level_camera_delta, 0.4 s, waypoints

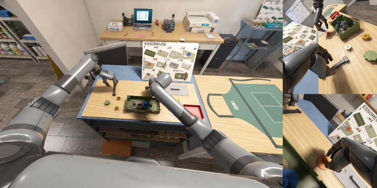R 79 577 474, 0 100 0, -20 0 98, 17, tips 16 28 123, 25 62 125, 6 62 124, -13 42 57. L -225 573 514, 0 100 0, -100 0 -7, 25, tips 17 -26 124, 25 -68 124, 6 -67 125, -13 -40 67. Base. Head 6 53. Camera 643, 0 80 60, 100 0 0

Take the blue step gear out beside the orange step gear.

R467459430499501500513t500495500i501509500m500508500r500498509 L500500500500500500501t500500500i500500500m500500500r500500499 B500500500
